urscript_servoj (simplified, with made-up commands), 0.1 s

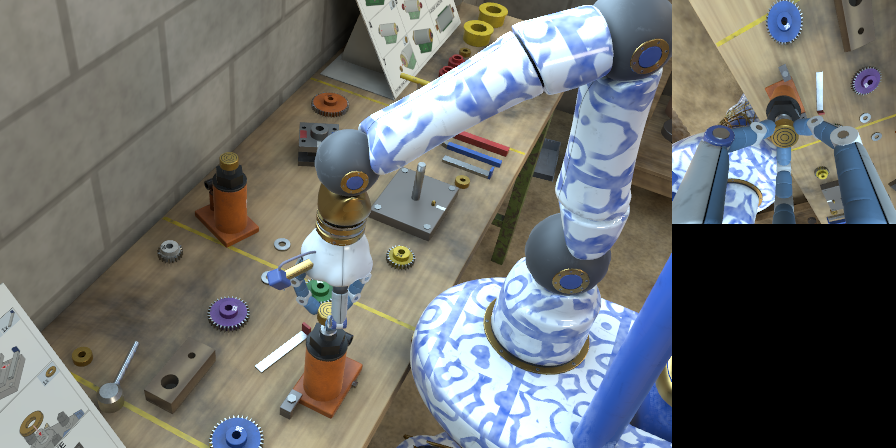R joints -19 -1 19 124 1 55 92, 315 206 184, 0 2 -100, 58 -82 -2, 24, tips 0 -19 144, 18 10 145, -18 10 145. Torso joints 506. Base. Camera 66 810 962, 28 -67 -69, -89 -45 7
servoj([-0.3401, -0.0097, 0.3254, 2.1647, 0.0214, 0.9684, 1.6107])
rq_move(212)
set_thumb([0.000, -0.019, 0.144])
set_index([0.018, 0.010, 0.145])
set_middle([-0.018, 0.010, 0.145])
set_torso([0.506])
set_base([0.000, 0.000, 0.0000])

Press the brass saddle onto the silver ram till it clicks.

servoj([-0.3406, -0.0113, 0.3258, 2.1654, 0.0224, 0.9687, 1.6104])
rq_move(207)
set_thumb([0.000, 0.013, 0.123])
set_index([-0.022, -0.014, 0.106])
set_middle([0.022, -0.013, 0.107])
set_base([0.000, 0.000, -0.0003])
